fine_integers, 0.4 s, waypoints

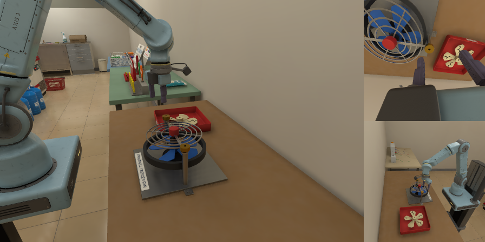R 499 36 209, 1 1 -100, -34 94 1, 63. Base. Camera 356 -621 429, 28 87 -41, 95 -31 -2
49882,3628,20865,-5415,30874,111,6333,0,0,0

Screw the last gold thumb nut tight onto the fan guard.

46353,3260,26178,-10645,29519,84,7200,4,-14,0
